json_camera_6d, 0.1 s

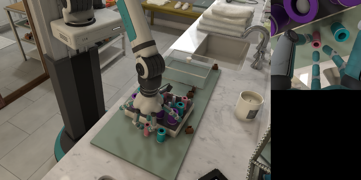R 44 122 799, 0 78 63, -28 60 -75, 32, tips 0 -24 146, 113 -36 129, 14 20 146, -14 20 146, -112 -36 130. Base. Camera 672, 0 -78 -62
{"arm": {"position": [0.044, 0.122, 0.799], "rotation": [0.961, 0.176, -0.213, -0.277, 0.603, -0.748], "gripper": 0.032, "thumb": [0.000, -0.024, 0.146], "index": [0.113, -0.036, 0.129], "middle": [0.014, 0.020, 0.146], "ring": [-0.014, 0.020, 0.146], "little": [-0.112, -0.036, 0.130]}, "base": [0.000, 0.000, 0.000]}

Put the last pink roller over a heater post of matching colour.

{"arm": {"position": [0.045, 0.129, 0.804], "rotation": [0.964, 0.168, -0.206, -0.266, 0.598, -0.756], "gripper": 0.030, "thumb": [0.000, -0.022, 0.146], "index": [0.113, -0.036, 0.129], "middle": [0.013, 0.017, 0.146], "ring": [-0.013, 0.017, 0.146], "little": [-0.112, -0.036, 0.130]}, "base": [0.000, 0.000, 0.000]}
